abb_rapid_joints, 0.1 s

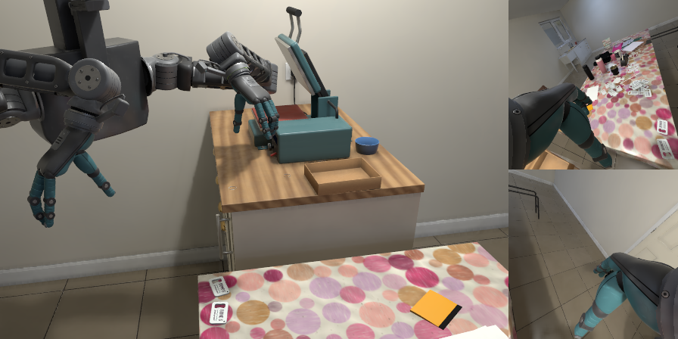R joints 129 33 -125 90 -84 99 -44, 574 -261 244, 8 9 -99, 2 -100 -9, 96, tips 15 -12 123, 21 106 124, 4 106 125, -13 107 122. L joints 76 53 -55 120 -123 90 -118, 541 188 253, 11 -10 -99, -99 -6 -10, 90, tips 15 12 123, 19 -106 124, 4 -81 121, -12 -87 123. Torso joints 351. Base. Camera 1280 -451 612, -68 59 -43, 67 74 -4
T_ROB_R: MoveAbsJ [128.9,32.6,-125.1,90.5,-83.6,99.5,-44.4], vmax, fine, tool0;
T_ROB_R: g_MoveTo 96.0;
T_ROB_R: Set_thumb [14.9,-12.0,123.1];
T_ROB_R: Set_index [21.1,105.6,124.2];
T_ROB_R: Set_middle [3.9,106.3,125.3];
T_ROB_R: Set_ring [-12.6,106.7,121.6];
T_ROB_L: MoveAbsJ [75.5,53.0,-55.2,119.9,-123.1,90.3,-117.9], vmax, fine, tool0;
T_ROB_L: g_MoveTo 90.4;
T_ROB_L: Set_thumb [15.0,12.0,123.1];
T_ROB_L: Set_index [19.1,-105.5,124.2];
T_ROB_L: Set_middle [3.7,-81.3,121.5];
T_ROB_L: Set_ring [-12.3,-87.2,122.7];
Set_torso [351.1];
Set_base [0.0,0.0,0.0];

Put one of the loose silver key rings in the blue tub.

T_ROB_L: g_MoveTo 70.8;
T_ROB_L: Set_thumb [15.0,11.9,123.1];
T_ROB_L: Set_index [15.6,-105.7,124.2];
T_ROB_L: Set_middle [5.7,-43.3,76.5];
T_ROB_L: Set_ring [-10.3,-39.2,72.7];
Set_base [-0.1,0.0,0.0];
